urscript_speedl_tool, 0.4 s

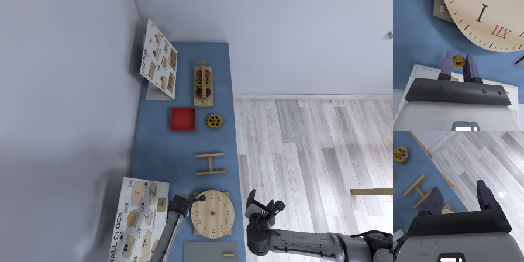R 266 750 -11, 38 64 66, 87 0 -50, 71. L -65 931 -37, 1 100 0, 13 0 -99, 25. Base. Head 0 69. Camera 983, 0 93 36, 100 0 0

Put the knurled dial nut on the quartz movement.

speedl(in_tool([0.000, 0.000, 0.000, 0.00, 0.00, 0.00]), a=5) # right
rq_move(63) # right
speedl(in_tool([0.171, 0.069, -0.110, 0.00, 0.00, 1.11]), a=5) # left
rq_move(255) # left
set_base([0.000, 0.000, 0.000])
set_head([0.00, 0.00])
